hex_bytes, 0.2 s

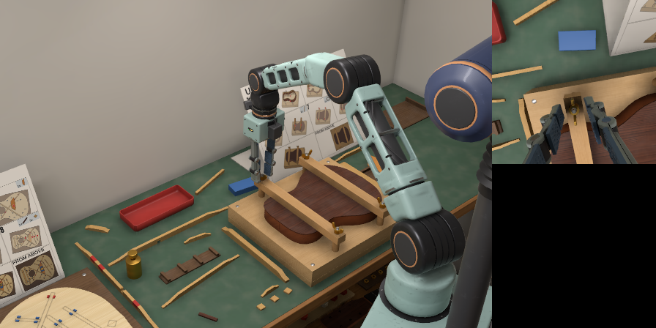R 60 1131 1600, 0 100 0, 72 0 70, 36. Base. Camera 1216, 1 57 82, 100 -1 0

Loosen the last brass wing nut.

7FA803799800800800BD7800800800
